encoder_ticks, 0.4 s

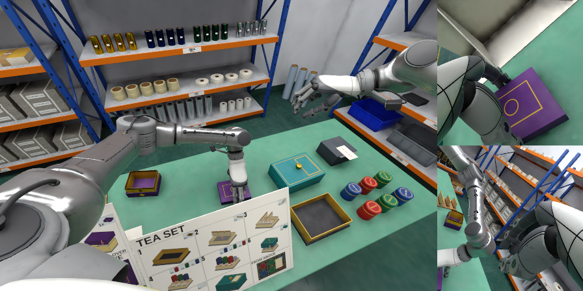R joints 70 55 -51 97 126 -54 -45, 648 -64 383, 0 42 -91, 0 91 42, 13, tips 16 36 134, 26 65 135, 7 65 136, -11 44 71. L joints 59 35 -74 84 106 -78 -97, 536 97 24, 0 0 -100, 86 51 0, 104, tips 9 10 133, 26 -112 135, 7 -113 135, -11 -43 71. Torso joints 810. Base. Head 19 46. Camera 134 26 710, 66 23 -72, 33 -95 0
2843,2672,1470,3147,3487,1430,1541,13,16,36,134,26,65,135,7,65,136,-11,44,71,2720,2441,1202,3008,3256,1158,949,104,9,10,133,26,-112,135,7,-113,135,-11,-43,71,810,0,0,2048,2264,2569

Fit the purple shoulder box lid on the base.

2843,2672,1471,3147,3487,1430,1540,13,16,36,134,26,65,135,7,65,136,-11,44,72,2717,2440,1200,3008,3252,1162,948,103,10,5,134,26,-109,136,7,-111,135,-11,-43,71,811,0,0,2048,2263,2569
